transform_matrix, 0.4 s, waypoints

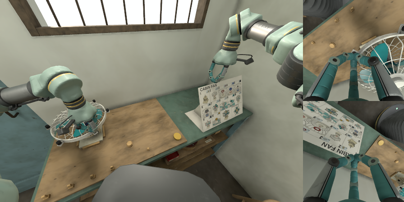R 638 -265 336, 0 0 -100, -50 86 0, 0, tips 0 -6 146, 7 5 147, -6 6 147. L 339 307 209, 1 0 -100, -51 86 -1, 0, tips 0 7 147, 6 -3 147, -8 -4 147. Base. Camera 107 10 597, 76 10 -64, 13 -99 0
right matrix: -0.864 -0.503 0.003 0.638 -0.503 0.864 -0.003 -0.265 -0.001 -0.004 -1.000 0.336; gripper: 0.000; thumb: 0.000 -0.006 0.146; index: 0.007 0.005 0.147; middle: -0.006 0.006 0.147
left matrix: -0.858 -0.514 0.007 0.339 -0.514 0.858 -0.002 0.307 -0.005 -0.006 -1.000 0.209; gripper: 0.000; thumb: 0.000 0.007 0.147; index: 0.006 -0.003 0.147; middle: -0.008 -0.004 0.147
base: 0.000 0.000 0.000

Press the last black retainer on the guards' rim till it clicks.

right matrix: -0.866 -0.501 0.002 0.639 -0.501 0.866 -0.002 -0.264 -0.001 -0.003 -1.000 0.335; thumb: 0.000 -0.002 0.144; index: 0.001 0.002 0.144; middle: -0.001 0.003 0.144
left matrix: -0.860 -0.510 0.004 0.340 -0.510 0.860 0.001 0.308 -0.005 -0.001 -1.000 0.203; gripper: 0.021; thumb: 0.000 -0.012 0.134; index: -0.019 0.011 0.126; middle: 0.018 0.010 0.126
base: 0.000 0.000 -0.001
